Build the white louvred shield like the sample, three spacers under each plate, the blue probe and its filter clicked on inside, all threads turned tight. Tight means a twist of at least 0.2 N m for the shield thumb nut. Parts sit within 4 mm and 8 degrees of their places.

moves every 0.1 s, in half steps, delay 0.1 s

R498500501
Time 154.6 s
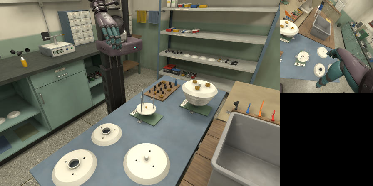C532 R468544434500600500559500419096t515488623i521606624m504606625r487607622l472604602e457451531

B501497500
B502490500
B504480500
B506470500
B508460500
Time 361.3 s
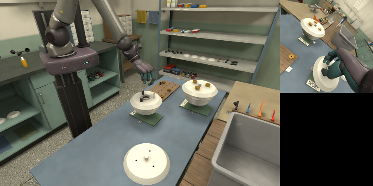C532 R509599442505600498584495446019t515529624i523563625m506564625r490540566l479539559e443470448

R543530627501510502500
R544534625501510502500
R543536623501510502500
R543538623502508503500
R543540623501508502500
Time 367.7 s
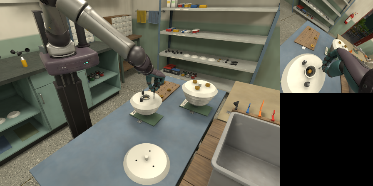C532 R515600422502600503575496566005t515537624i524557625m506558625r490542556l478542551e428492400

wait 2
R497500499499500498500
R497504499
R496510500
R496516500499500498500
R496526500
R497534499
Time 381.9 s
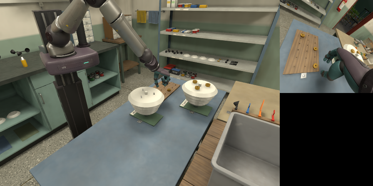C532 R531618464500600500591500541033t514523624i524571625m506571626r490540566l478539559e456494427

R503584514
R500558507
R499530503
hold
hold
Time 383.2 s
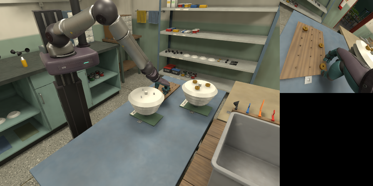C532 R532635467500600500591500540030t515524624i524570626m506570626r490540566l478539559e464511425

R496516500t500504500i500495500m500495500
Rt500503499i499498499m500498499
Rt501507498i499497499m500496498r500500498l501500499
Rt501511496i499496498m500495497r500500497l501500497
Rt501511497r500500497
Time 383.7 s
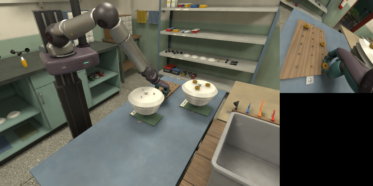C532 R532638467500600500591500541020t515529624i524564625m506564625r490540566l479539559e465514425

Ri499495498m500495498r500500497l501500497
R498494501i499495499r500500497
R498484501r500500497l500500498
R497462499
R496434498r500500497l500500498
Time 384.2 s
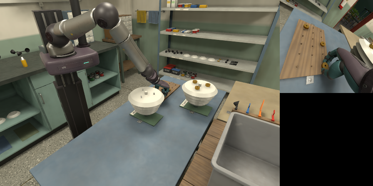C532 R532638467500600500591500541019t516530624i524564625m506564625r490540561l479539555e465514425

R494408490
R491388480r500501498l500501498
R485382465500502500500t500508498i499496499m500495499r500501498
R478384450501504502500t500507498m500496499l500501499
R472396435501506502500t500508498m500495499r499501499l500501499
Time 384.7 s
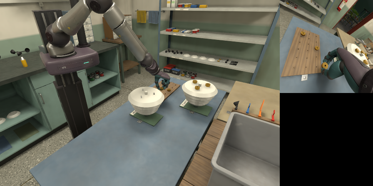C532 R531619464501600500592499540019t515530624i524564625m506564625r490541558l479540552e458497426

R468408419500508500500t500510498e429426485
R463422408500508500500i500495499m499494498r500502499l500501499e429440476
R459436397500510500500
R458452390500510500500
R455466385500510500500t500510497
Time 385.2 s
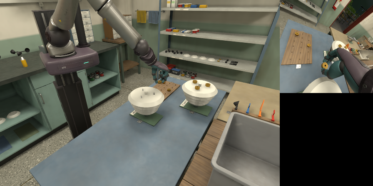C532 R525601447500600500594500535019t515530624i524563625m506564626r490543556l478542551e443482422

R457482389500508500500
R460498398500508500500
R469512421500506500500
R479520452
R490518478
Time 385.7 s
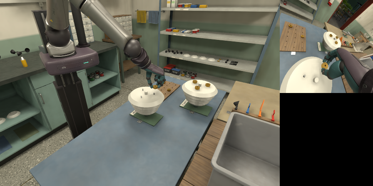C532 R516598424500600500596499529019t515530624i524563625m506564626r490543556l478542551e430482410

R494512494500502500500
hold
hold
hold
hold
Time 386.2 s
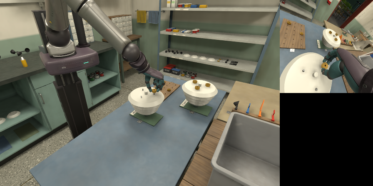C532 R515600422500600500596500528019t515530624i524563625m506564626r490543556l478542551e430483409

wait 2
R497500499
R497502499
R497506499
R498508501
R498508501
R498508501
R497506499
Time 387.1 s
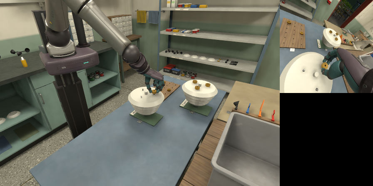C532 R515602422500600501596500528019t515530624i524563625m506564626r490543556l478542551e431484408

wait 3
Rt500505499i499498499m500497499
Rt500501500i499500500m500499500
Rt500498500i500502500m500502500
Rt500496500i500504500m500504500
Rm500504500
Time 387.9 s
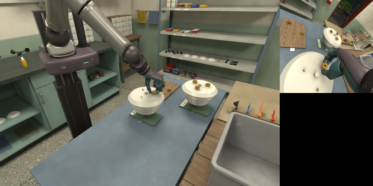C532 R515603422500600500596500528021t515528624i524565625m506565626r490543556l478542551e431485408

Rt500498500i500502500
Ri500502500r500498503l500499501
Rr500498506l501498505
R497492502t500498500i500503500m501502500r500498506l500499504
R497480502r500500502l501499506
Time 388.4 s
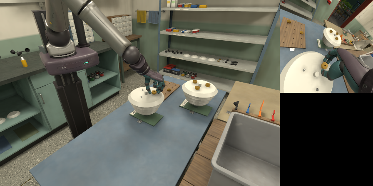C532 R515603422500600500596500528028t515525624i524569625m506569626r491541559l478541552e431485408

R501472509t500498500r500500502
R508468523500498500500r500500502l500499504
R519478549500496500500r500499503l500500502
R536490579500494500500r500500502l500500501
R547506602500494500500r499500502
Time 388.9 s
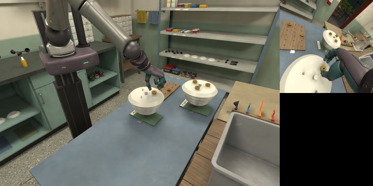C532 R517598425500600500596500529032t515523624i524571625m507571626r491540564l479539559e431481412

R555518616500494500500
R555528620500492500500r500500501
R554534623500492500500
R555540620500492500500
R554544619500492500500
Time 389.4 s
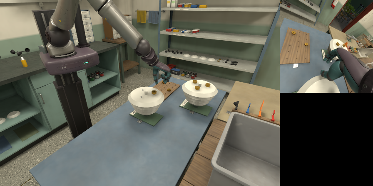C532 R529602448500600500594500534032t515523624i524571625m507571626r490540566l479539559e446484424

R553550617499492498500
R551556614499494498500
R549564610499494498500
R548572604499494498500
R541582592500494500500
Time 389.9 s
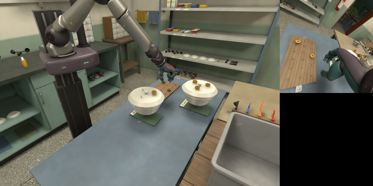C532 R542615475500600500592500539032t515523624i524571625m507571626r490540566l479539559e465496445

R533590573
R523584552500496500500
R511566528
R502540512
R498518504501500497500
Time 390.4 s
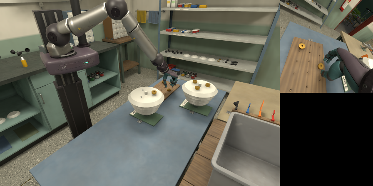C532 R548631487499600500591501542033t515523624i524571625m507571626r490540566l479539559e473510452

hold
R497500499
hold
hold
hold
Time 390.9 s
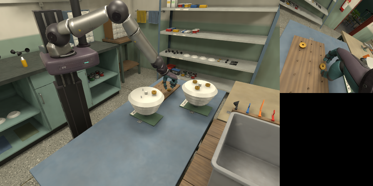C532 R548634488500600500591500542033t515523624i524571625m507571626r490540566l479539559e473513451

hold
R497508502
R497516502t500504500i500495500m500494500
R497524502
R498524501t500504500i500495500m500494499
Rt500504500i500495500m500496499
R497508499m500499500
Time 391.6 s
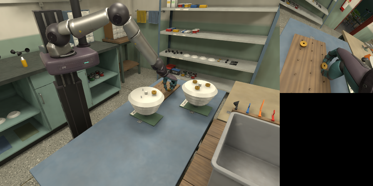C532 R548637488500600500591500542023t515527624i524566625m507565626r490540566l479539559e474516451

Rt500499500i500499500
Rt500504499i499499499m500498499r500500499
Rt501508498i499496499m499495498r500500497l500500497
Rt500507498m499496498l501500497
R498492501m500496499r500500497
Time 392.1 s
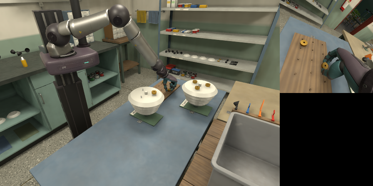C532 R548638488500600500591500542020t515529624i524564625m506564625r490540564l479539558e475517450

R498482501r500500497l501501498
R494458497t500506499r500500497l500500498
R487430489r500500497l500500498
R473408474t500507499i499496499r500500497l500500498
R459400457500502500500t500508498m500496498l500501498
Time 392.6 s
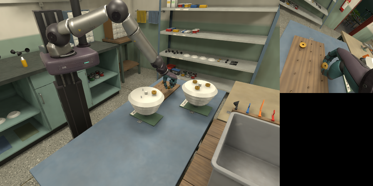C532 R547631487500600500591500542020t515529624i524563626m506563625r491540560l479540554e473512450

R444404438t500509497i499495498r500501498l500501498
R433412423500502500500t500510497m500495498l500501498
R425422414500502500500r499501499
R421432411500502500500r499501499l500501499
R419440411500504500500
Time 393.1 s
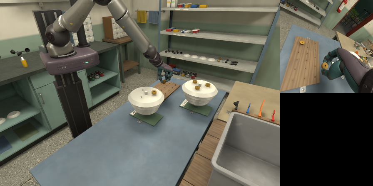C532 R535612473501600500591499540019t515529624i524563625m507563625r490541557l478541552e461493439

R417446407
R416450405r500502499
R415454404501502502500
R414460402
R413466400501504502500
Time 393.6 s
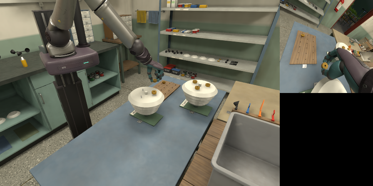C532 R518601453501600500592499538019t515529624i524563625m507563625r490543556l478542551e442482421

R416476405e406480445
R423486415e419488454
R440500435500502500500e441500462
R463512459e466510469
R482516480e488514479
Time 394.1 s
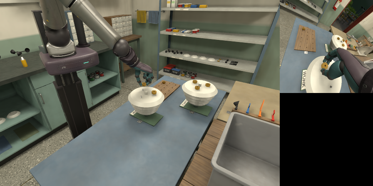C532 R502598435500600501593499537019t515529624i524563625m507563625r490543556l478542551e423478409

R492512493e498510489
R496504500498500501500e502504496
Re503500501
hold
hold
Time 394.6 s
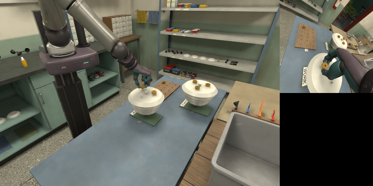C532 R501600433500600500593500536019t515529624i524563625m507563625r490543556l478542551e422480407

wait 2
R497500499
R500502500
R500506500
R500508500
R497508499
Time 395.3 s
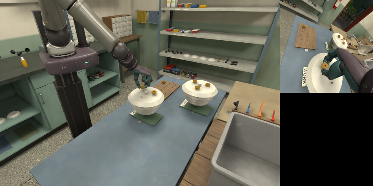C532 R501601433500600500593500536019t515529624i524563625m507563625r490543556l478542551e423481406

R497508499
R497506499
hold
hold
hold
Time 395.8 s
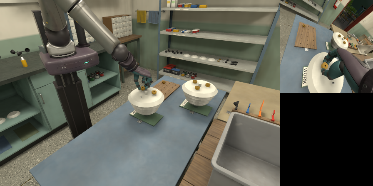C532 R501603433500600500593500536019t515529624i524563625m507563625r490543556l478542551e423482405

Rt500508498i500497499m499496499
Rt500503500i500499500m500499500
Rt500499500i500501500m500501500
Rt500497500i500503500m501503500
hold
hold
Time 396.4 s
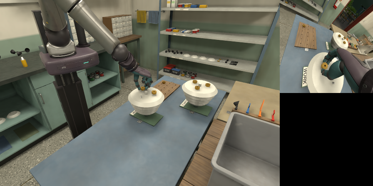C532 R501603433500600500593500536023t515527624i524565625m507565625r490543556l478542551e423482405

Rt500497500i500504500m500504500r500499502l500499501
R497488502m499504500r500500504l500499503
R498478504i500503500r500499504l500499503
R503470514500502500500r500497505l501498506
R510472529500504500500i500501500m500501500r500497504
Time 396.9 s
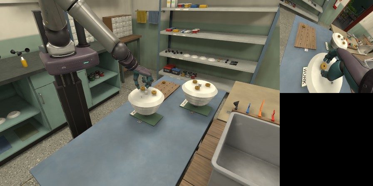C532 R501601433500600500593500536031t515524624i524570625m506570625r490542560l478540554e422481406

R524480558500506500500r500498504l501499504
R537492585500510500500r500500502
R549504606500512500500r500500502
R553512617500514500500r500501501l500500501
R555518620500516500500r500501501
